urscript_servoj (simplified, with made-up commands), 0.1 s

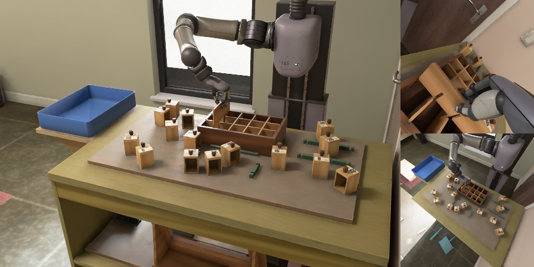R joints 123 71 51 108 -44 -63 -73, 414 -181 145, 1 4 -100, -7 100 4, 1, tips 13 31 105, 20 45 106, 6 44 106, -9 35 48. Torso joints 765. Base. Camera 1660 297 721, -81 -37 -46, -40 92 -3
servoj([2.1499, 1.2377, 0.8890, 1.8887, -0.7757, -1.1068, -1.2806])
rq_move(251)
set_thumb([0.013, 0.031, 0.105])
set_index([0.020, 0.045, 0.106])
set_middle([0.006, 0.044, 0.106])
set_ring([-0.009, 0.035, 0.048])
set_torso([0.765])
set_base([0.000, 0.000, 0.0000])

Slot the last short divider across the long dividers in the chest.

servoj([2.1423, 1.2478, 0.8850, 1.8987, -0.7825, -1.0906, -1.2963])
rq_move(255)
set_thumb([0.014, 0.041, 0.102])
set_index([0.019, 0.042, 0.105])
set_middle([0.005, 0.039, 0.103])
